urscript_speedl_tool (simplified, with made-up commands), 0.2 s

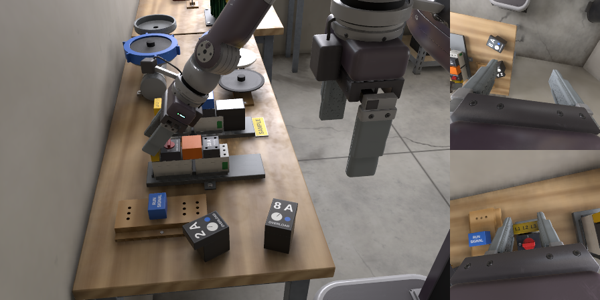R -160 494 662, -62 78 -7, -8 2 100, 44. L 128 275 371, 0 100 0, 8 0 -100, 94. Base. Camera 590, -2 62 78, 100 3 0

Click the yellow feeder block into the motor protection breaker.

right: speedl(in_tool([-0.011, 0.004, 0.016, 0.00, 0.00, 0.00]), a=5)
right: rq_move(163)
left: speedl(in_tool([0.000, 0.000, 0.000, 0.00, 0.00, 0.00]), a=5)
left: rq_move(0)
set_base([0.000, 0.000, 0.00])
